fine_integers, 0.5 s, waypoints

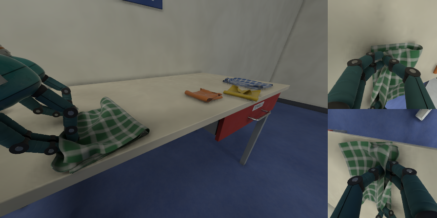R 352 181 839, 26 -29 -92, -61 69 -40, 0, tips 0 -5 146, 12 6 148, -12 6 148. L 480 291 835, 31 -35 -89, 58 -67 47, 0, tips 0 11 146, 12 -6 147, -12 -3 147. Base. Head 0 26. Camera 192 0 976, 90 0 -44, 0 -100 0
35215,18053,83896,-10430,27505,-5646,0,0,-533,14615,1151,554,14756,-1152,573,14765,48022,29077,83545,25116,9380,2436,0,0,1077,14642,1151,-556,14679,-1152,-274,14743,0,0,0,4,4511

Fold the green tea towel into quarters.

35316,17989,83582,-10774,28384,-3459,3254,0,-2496,14493,1152,2386,14613,-1151,2405,14640,48170,29005,83637,27288,10132,1380,3291,0,2528,14566,1152,-2398,14664,-1151,-2399,14672,-1,-2,-1,-2,4509
